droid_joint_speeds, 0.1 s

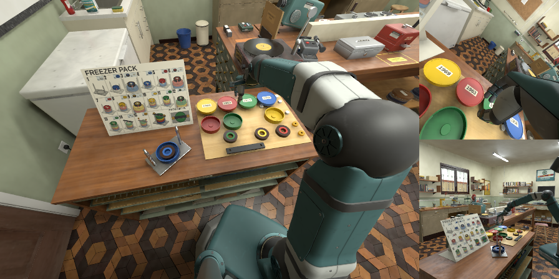R joints -35 22 91 30 0, 556 367 956, 0 0 -100, 82 57 0, 28, tips 15 26 124, 21 68 125, 4 68 125. Torso joints 481. Base. Head 30 56. Camera 2 208 1421, 49 28 -83, 49 -87 0

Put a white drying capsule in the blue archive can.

[0.37, 0.13, -0.10, -0.02, 0.04, 0.71, 0.000, 0.000, 0.000, 0.000, 0.000, 0.000, 0.000, 0.000, 0.000, 0.000, 0.000, 0.000, 0.00, 0.00, 0.00]
